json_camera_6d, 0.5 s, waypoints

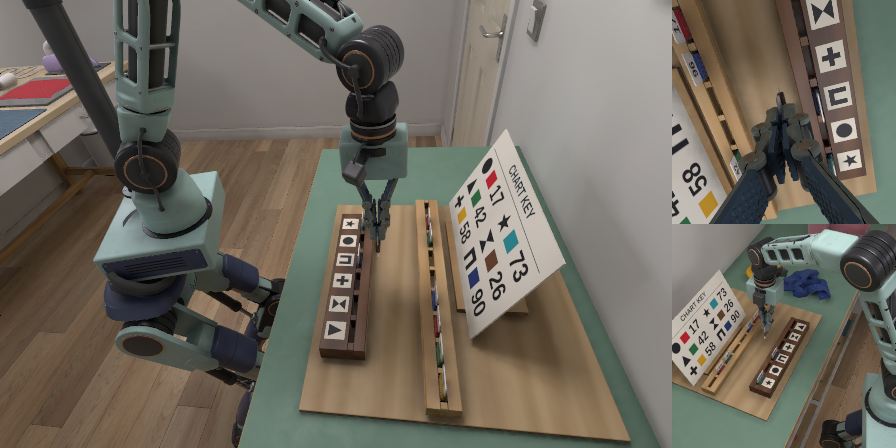R 72 7 644, 11 74 66, -99 0 16, 0. Camera 592, -9 -75 -66
{"arm": {"position": [0.072, 0.007, 0.644], "rotation": [-0.122, 0.668, -0.734, -0.987, -0.003, 0.161], "gripper": 0.000}}

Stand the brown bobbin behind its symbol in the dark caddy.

{"arm": {"position": [0.025, 0.082, 0.614], "rotation": [-0.125, 0.661, -0.740, -0.987, -0.006, 0.161], "gripper": 0.000}}
